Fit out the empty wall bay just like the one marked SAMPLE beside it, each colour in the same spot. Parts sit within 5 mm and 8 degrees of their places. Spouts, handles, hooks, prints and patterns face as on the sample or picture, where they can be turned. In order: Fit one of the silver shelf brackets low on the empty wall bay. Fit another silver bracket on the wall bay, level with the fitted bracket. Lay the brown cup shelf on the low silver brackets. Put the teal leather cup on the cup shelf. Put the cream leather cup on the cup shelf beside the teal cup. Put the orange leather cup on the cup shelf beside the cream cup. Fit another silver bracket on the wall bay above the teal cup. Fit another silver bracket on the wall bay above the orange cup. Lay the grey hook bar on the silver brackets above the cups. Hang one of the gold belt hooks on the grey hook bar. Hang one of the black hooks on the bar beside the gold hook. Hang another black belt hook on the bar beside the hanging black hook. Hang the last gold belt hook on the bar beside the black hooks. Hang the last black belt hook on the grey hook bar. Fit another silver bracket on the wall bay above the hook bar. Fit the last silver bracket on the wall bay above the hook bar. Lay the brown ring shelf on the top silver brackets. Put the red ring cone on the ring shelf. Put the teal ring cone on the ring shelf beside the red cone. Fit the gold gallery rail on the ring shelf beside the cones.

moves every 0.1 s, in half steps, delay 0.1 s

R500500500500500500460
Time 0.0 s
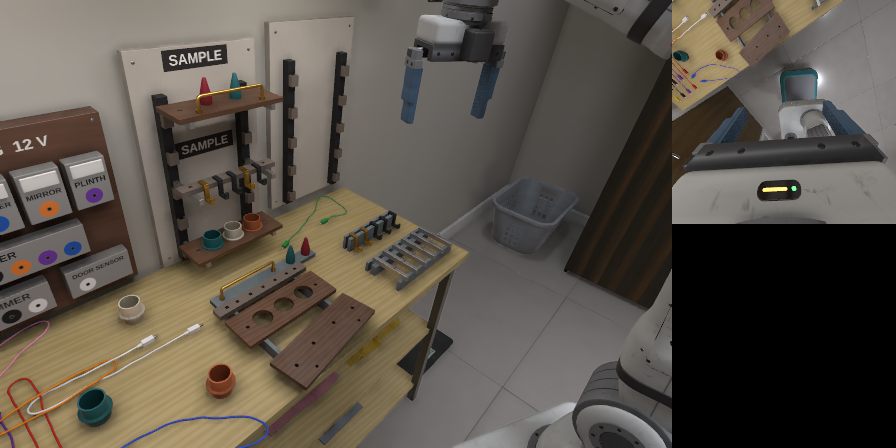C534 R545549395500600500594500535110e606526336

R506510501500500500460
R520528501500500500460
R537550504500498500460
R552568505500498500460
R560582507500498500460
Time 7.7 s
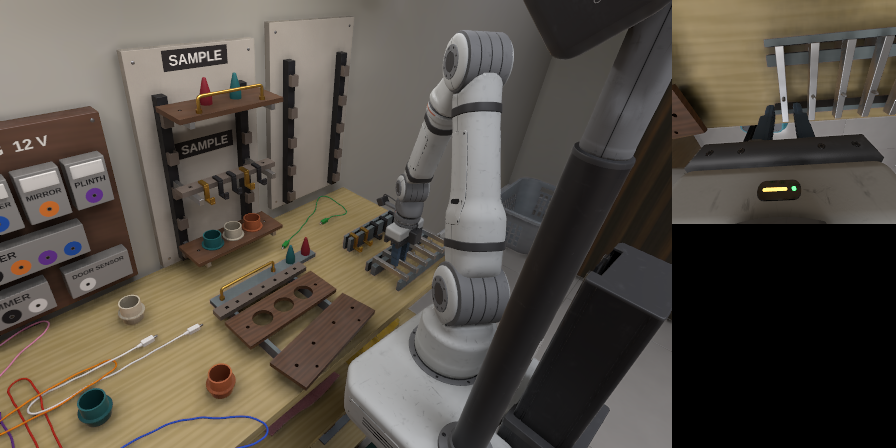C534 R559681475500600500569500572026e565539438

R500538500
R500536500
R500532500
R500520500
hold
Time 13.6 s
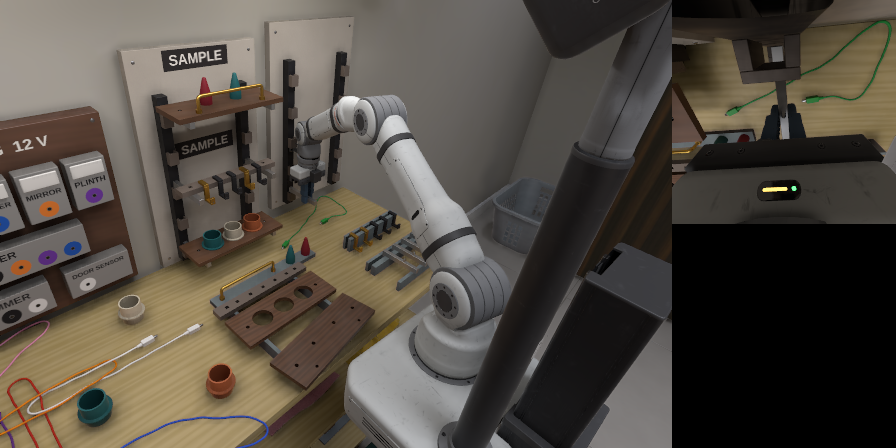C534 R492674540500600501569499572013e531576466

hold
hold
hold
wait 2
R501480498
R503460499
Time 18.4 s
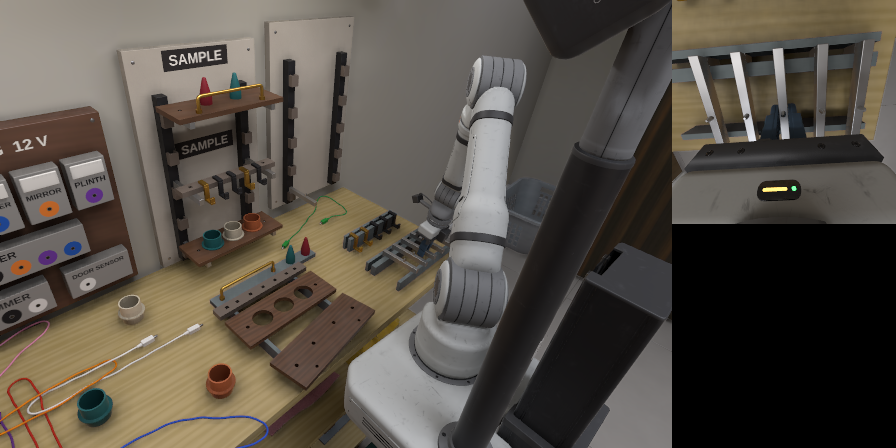C534 R583691502487598512569500572011e583550454

hold
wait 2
R500480500
R500460500
R499446502
R495446509
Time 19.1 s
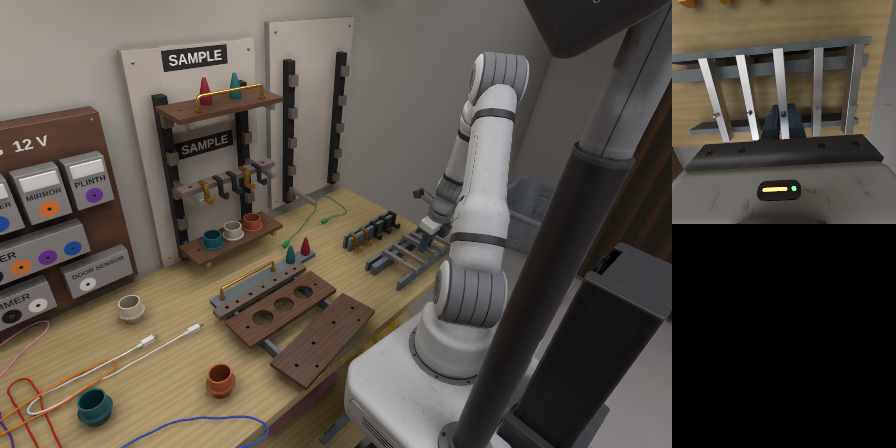C534 R583684502487598512569500572011e582546449

R481456531
R464468554
R449478575500500500500
R441480589
R438480594
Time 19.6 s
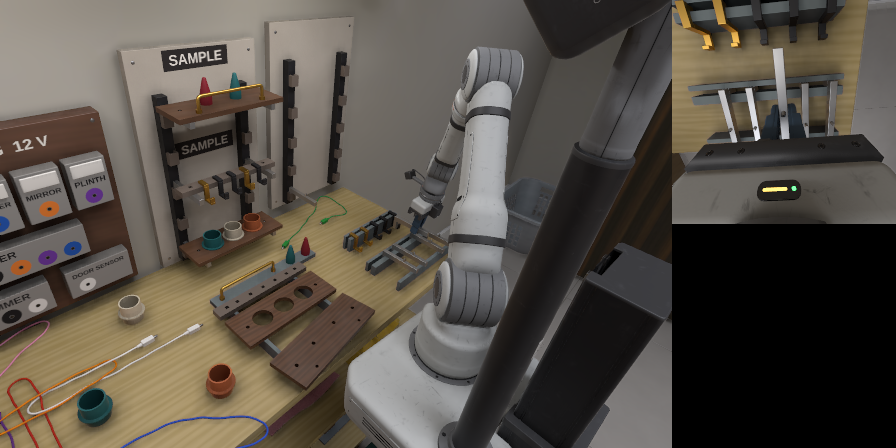C534 R573676516488599512569500572011e576547450

R438480594
R439480592
R438478594
R438478594
R440478595
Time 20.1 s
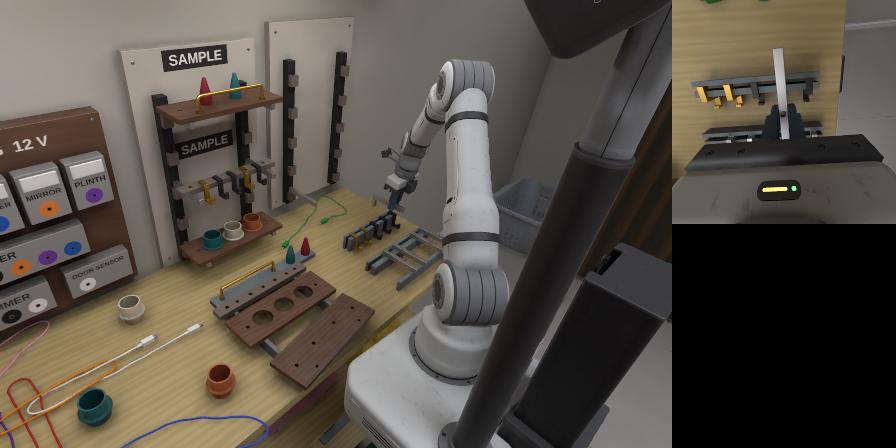C534 R558671540488599512569500572011e569556460

R441480593
R439480592
R438480594
R439480592
R447482581
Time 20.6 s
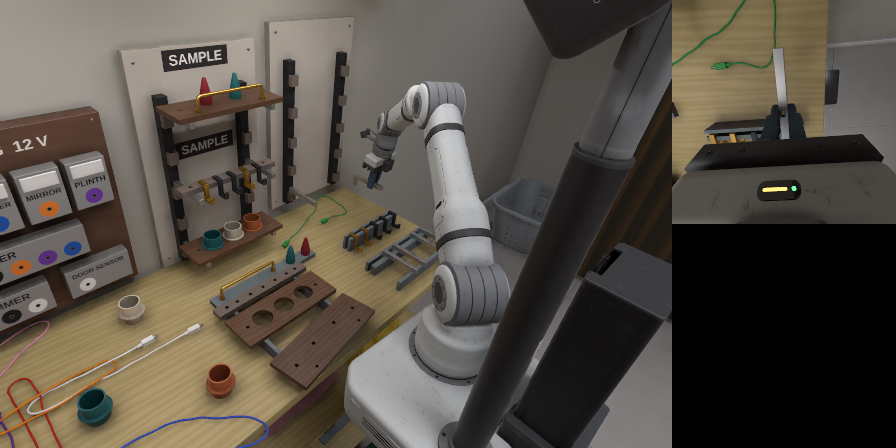C534 R541665566488599511569500572011e561572472

R455484567
R462488554
R462494545
R464498537
R470500531
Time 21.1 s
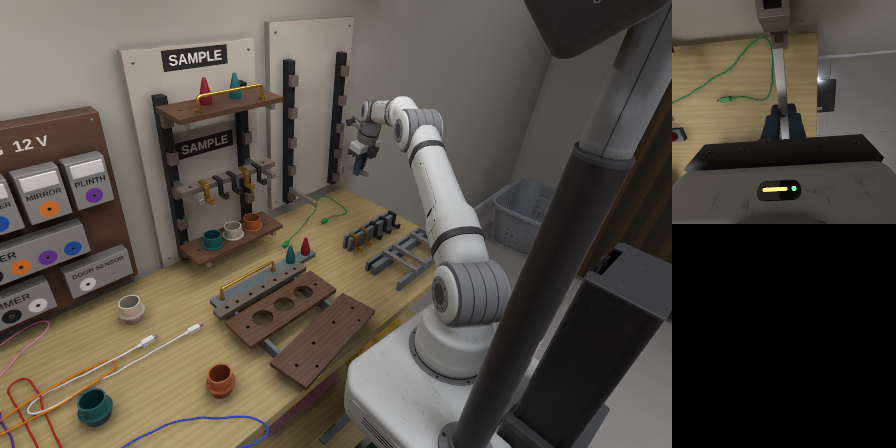C534 R532663577488599512569500572011e555589481

R482500520
hold
hold
hold
hold
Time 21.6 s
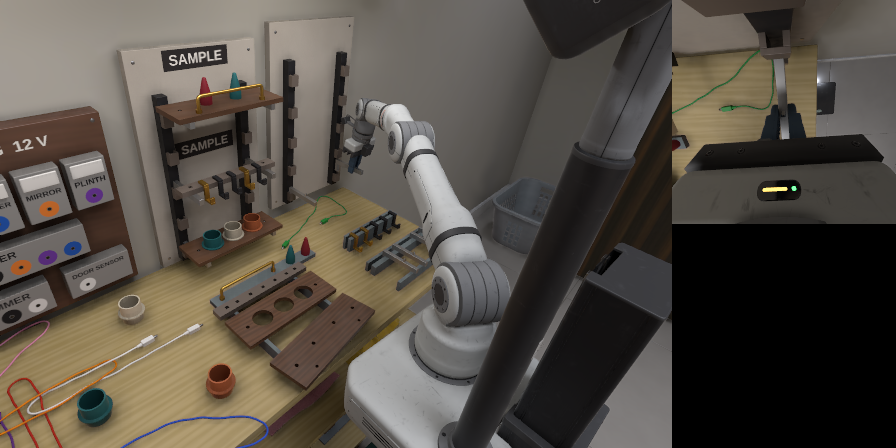C534 R529663580488599512569500572011e554594482

hold
R497504501
R495510502
R496514503
R499514502
R500516500
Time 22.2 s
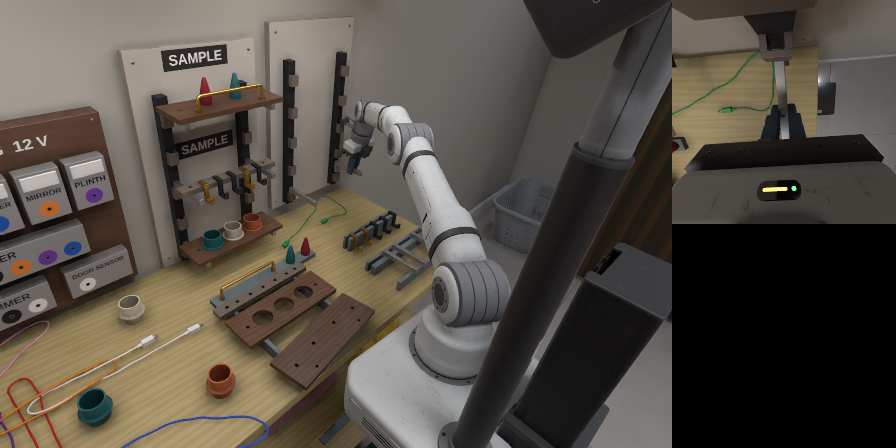C534 R529666581488599512569500572011e554596483

R500520500
R500524500
R500524500
R500522500
R500520500
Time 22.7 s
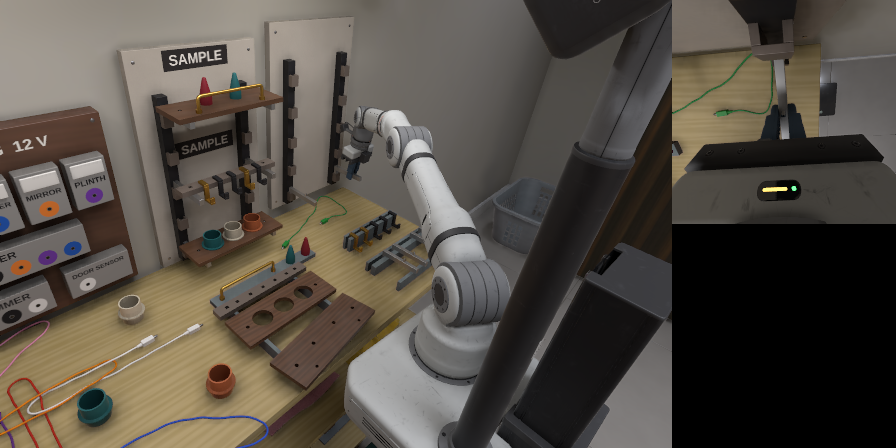C534 R529671581488599512569500572011e554598484

R500512500
hold
hold
R500500500500500500510
R500500500500500500508
hold
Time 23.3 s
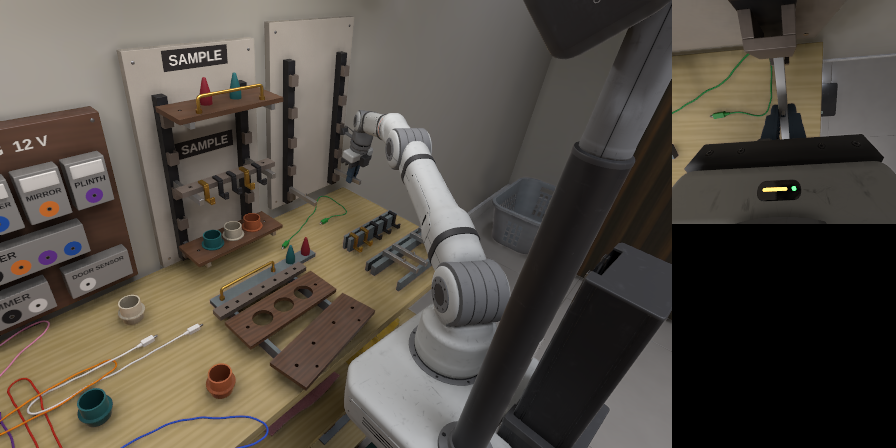C534 R529673581488599512569500572011e554599484

hold
hold
hold
R502480496
R506460492
R507444488
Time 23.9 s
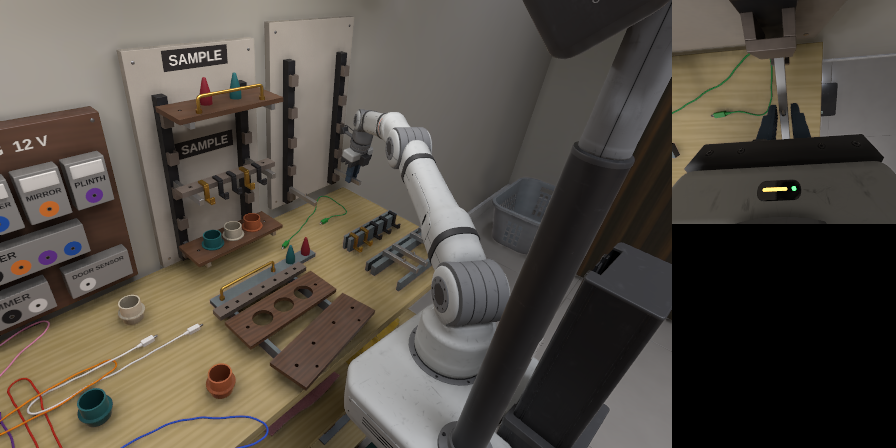C534 R529670580488599512569500572019e554596483

R505448478500496500500
R491468457501488498500
R481490431501480498540
R471506407499474497540
R468510394500470496540
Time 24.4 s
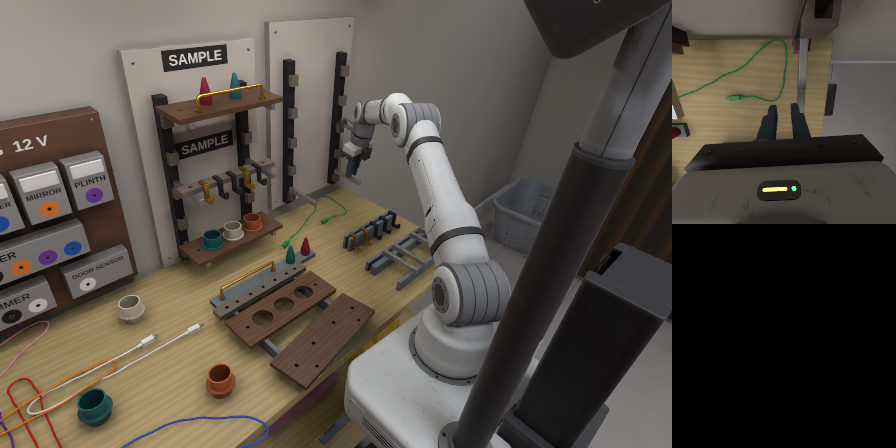C534 R526664567487599511560499580024e553577474

R465512388498466495540
R463512387498466495540
R463514387498466495540
R465514388500464496540
R465514388499464497540
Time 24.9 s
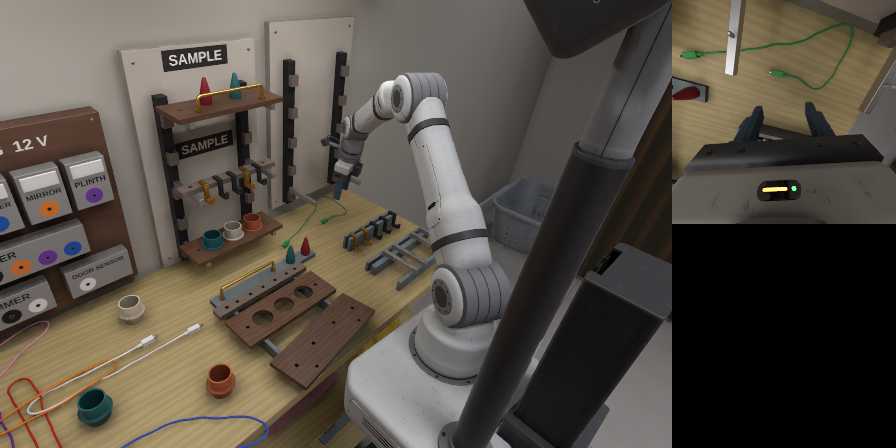C534 R517667539489599508533496594069e548559460

R464514390497464496538
R464514390498464495500
R464512390498464495500
R467512389500464496500
R467512389500464496500
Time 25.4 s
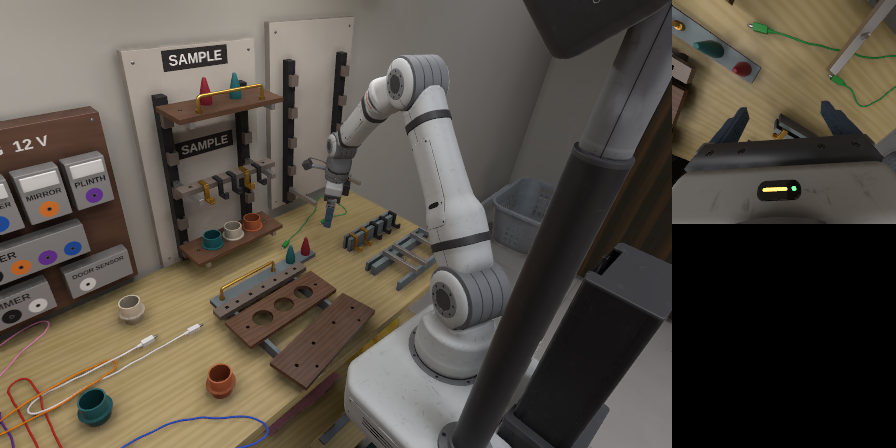C534 R508671510491599504501496600107e543549447

R465514388498464495500
R464512390498464495500
R466514391497464496500
R466514391499464497500
R464512390500464496500
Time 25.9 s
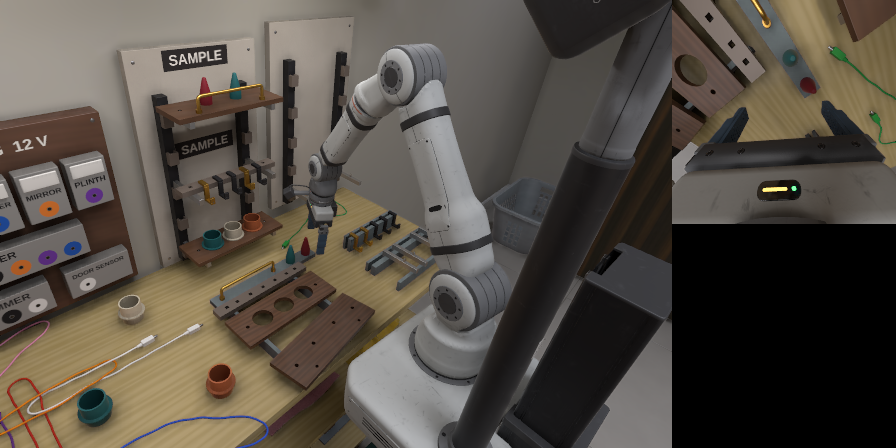C534 R498675479494600502466496594107e538544435

R464512390500464496500
R464512390497466496500
R466514391497466496500
R466514391500466496500
R466514393500468496500
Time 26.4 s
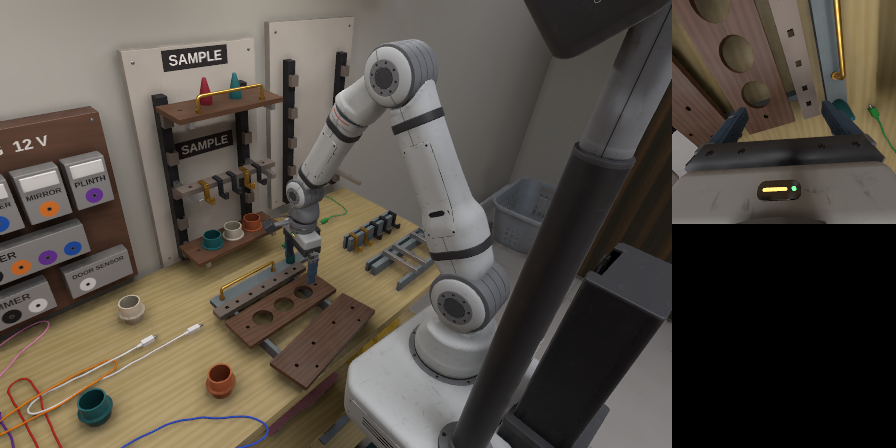C534 R489678454498600501442498581107e530541422

R471512407499472497500
R476512426498478499500
R485520449498486499500
R489528469498492499500
R494522486
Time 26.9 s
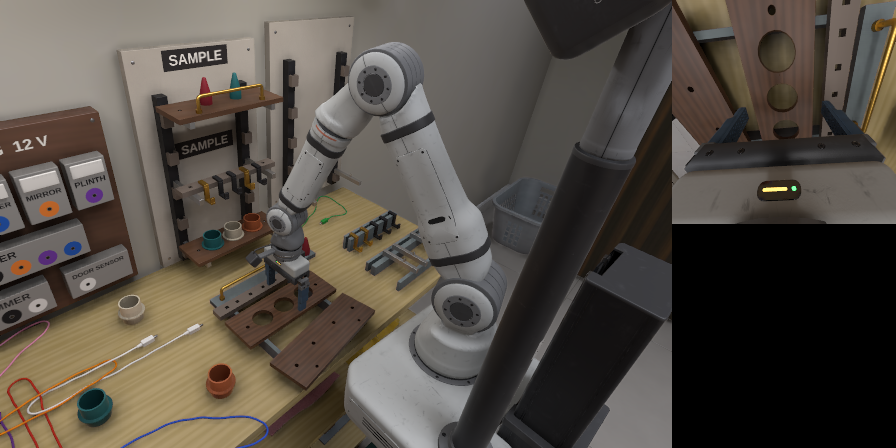C534 R484683437500600501429500570107e523543415

hold
hold
hold
hold
R499514502
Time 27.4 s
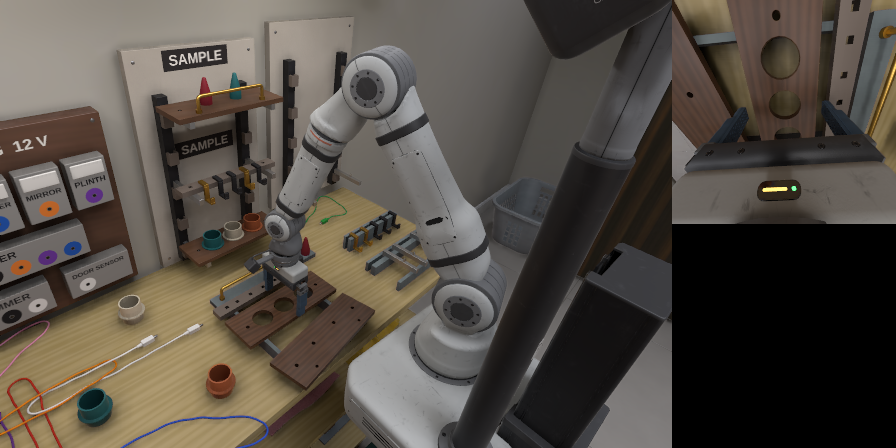C534 R484684436500600500428500570107e522543416

R500526500
R500534500
R500530500
R500518500
hold
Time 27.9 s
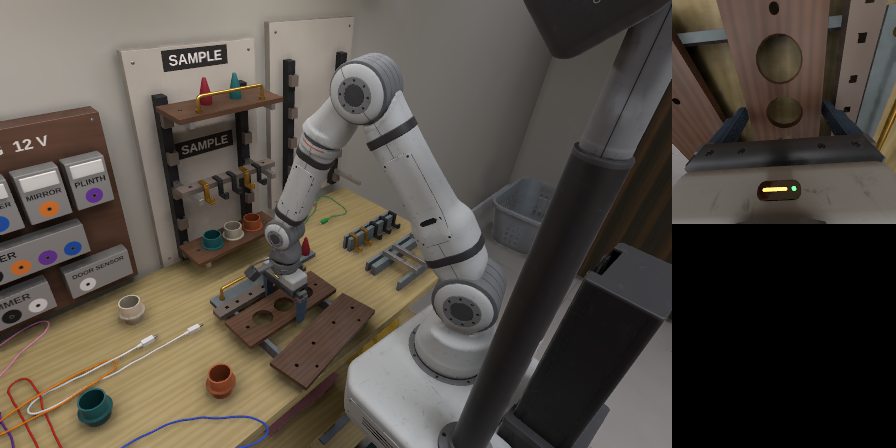C534 R483691436500600500428500570107e517547418

hold
R500498500500500500482
R500500500
hold
hold
hold
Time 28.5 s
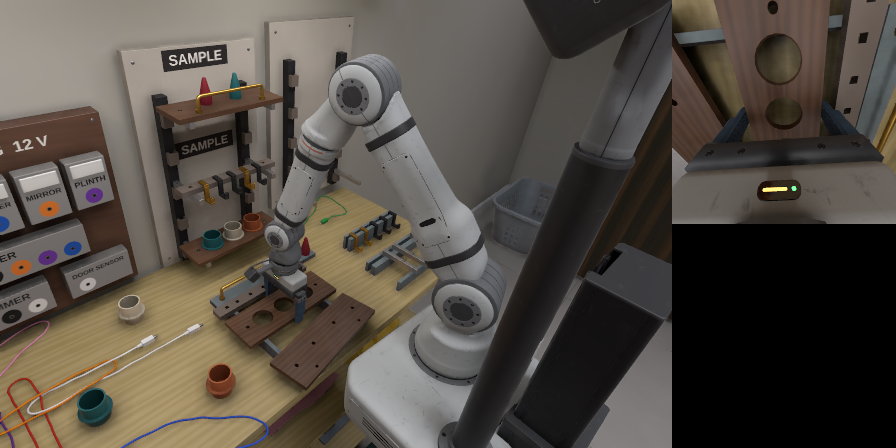C534 R483691437500600500428500570099e517547418

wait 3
R501480503
R502460508
R508454532
R513462559
R518468589
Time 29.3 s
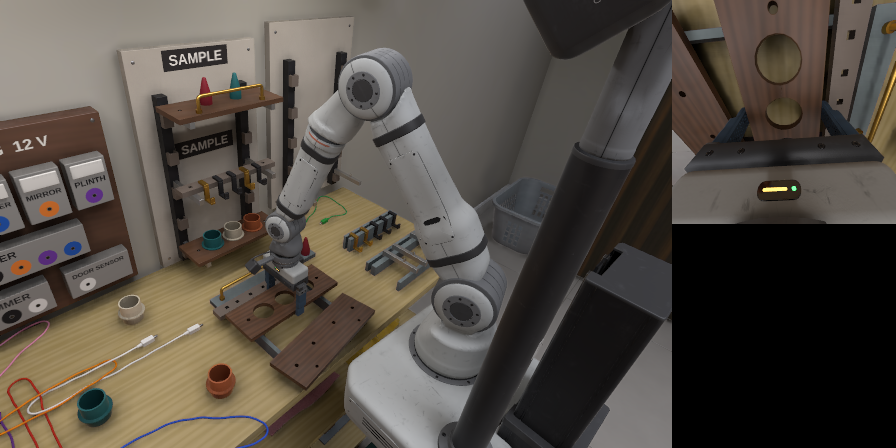C534 R484684440500600500428500570099e524544419

R524470604
R525470609502500501500
R526472612
R526474612
R528476613
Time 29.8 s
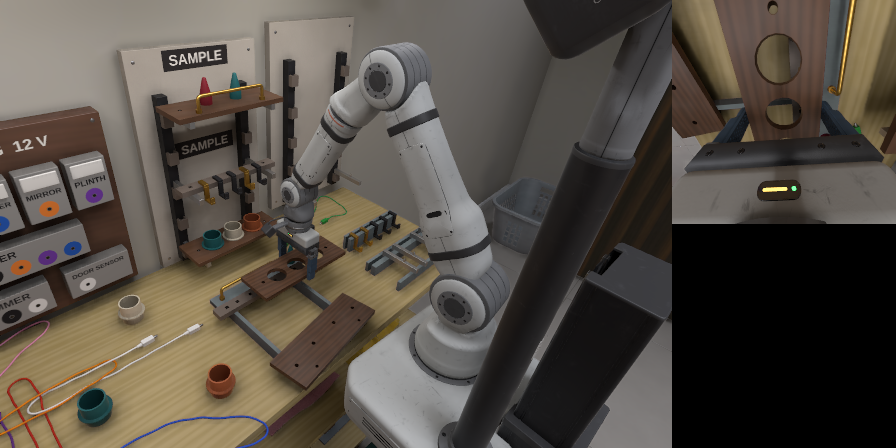C534 R490677467499600500428500570099e532544430

R529478611
R531478612
R531478612
R529478611502500501500
R529478611
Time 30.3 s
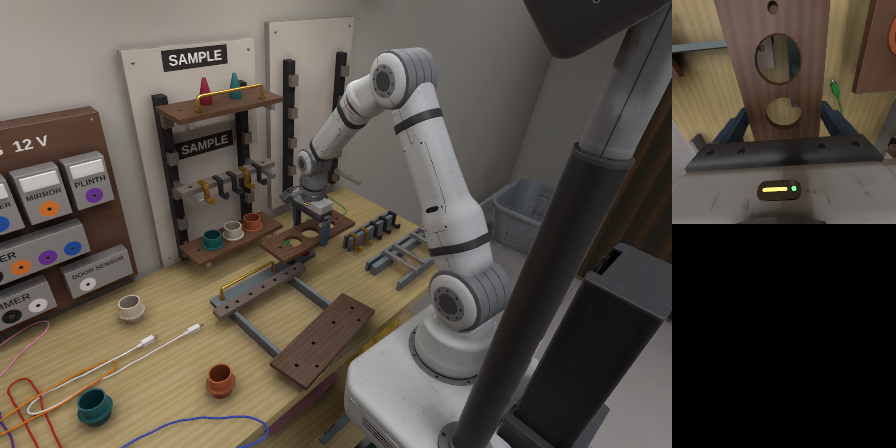C534 R498671496499600500428500570099e537548442

R529478611
R528478613
R525478613503500499500
R524482613
R521484613502500501500
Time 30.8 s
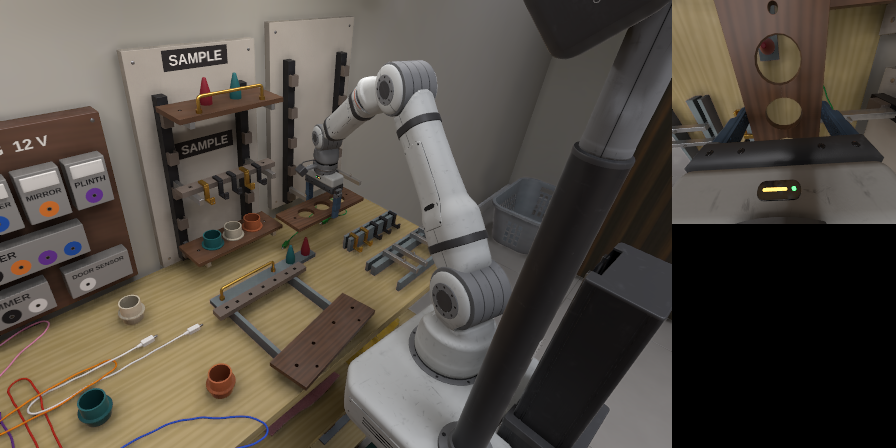C534 R505666524499600501428499569099e540558455

R517486616
R514486614502500501500
R510488608
R507492597
R505504571
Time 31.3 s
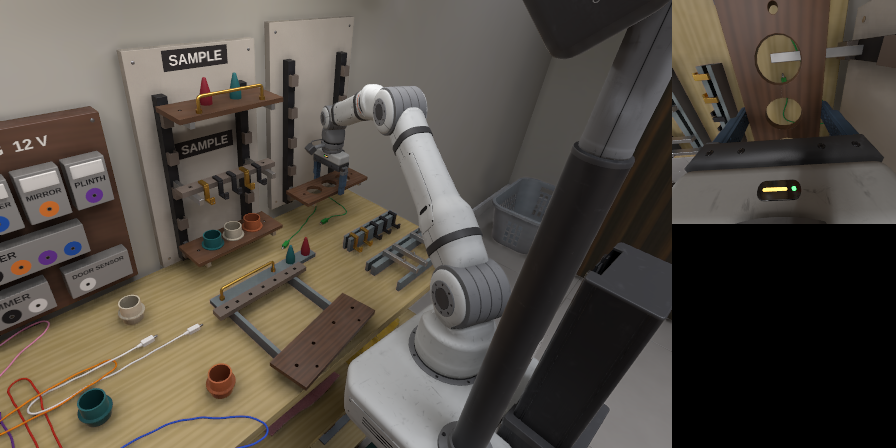C534 R509663553499600501428499569099e541577471

R503514545
R500512521
hold
hold
hold
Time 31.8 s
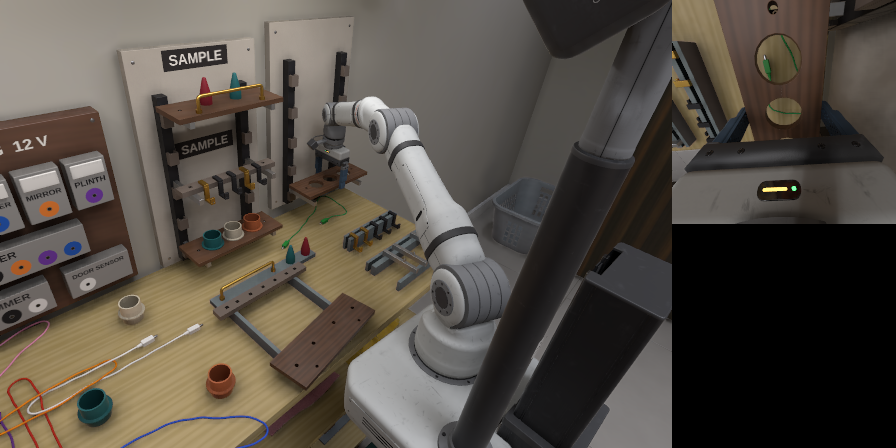C534 R510665561499600501428498569099e541585475

R500498500
hold
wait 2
R500502500
R500508500
R500512500
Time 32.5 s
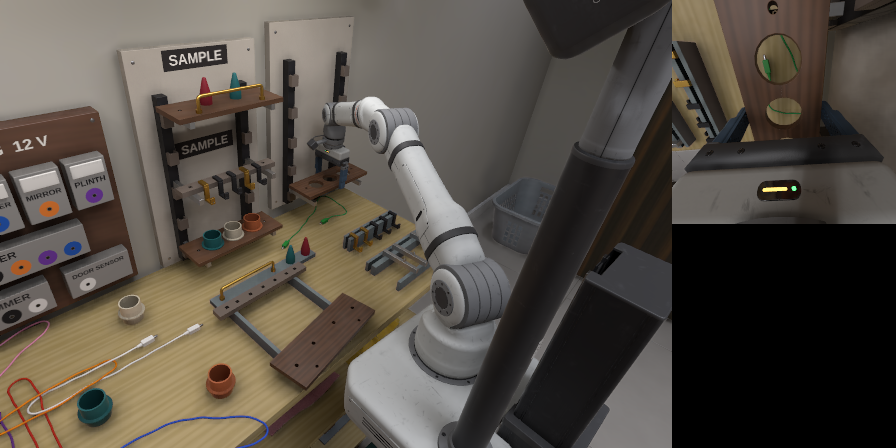C534 R510666561499600501428498569099e541586475

R500514500
R500514500
R500514500
R501508498
R501502498
